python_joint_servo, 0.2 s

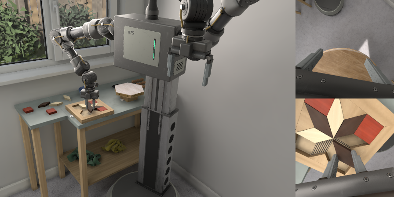R joints 30 78 -124 127 5 -47 65, 76 -422 60, 0 0 -100, -47 88 0, 36. L joints -25 143 36 99 -79 45 131, 466 404 603, 0 0 -100, 0 100 0, 110. Torso joints 895. Base. Camera 1190 710 892, -77 -47 -43, -55 83 6
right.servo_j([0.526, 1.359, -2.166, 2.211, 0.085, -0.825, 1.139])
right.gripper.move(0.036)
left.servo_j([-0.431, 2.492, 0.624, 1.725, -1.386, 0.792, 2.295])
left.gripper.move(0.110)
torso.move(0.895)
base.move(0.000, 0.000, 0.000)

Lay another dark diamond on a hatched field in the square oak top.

right.servo_j([0.525, 1.348, -2.164, 2.194, 0.080, -0.819, 1.148])
right.gripper.move(0.000)
left.servo_j([-0.431, 2.492, 0.624, 1.725, -1.386, 0.792, 2.294])
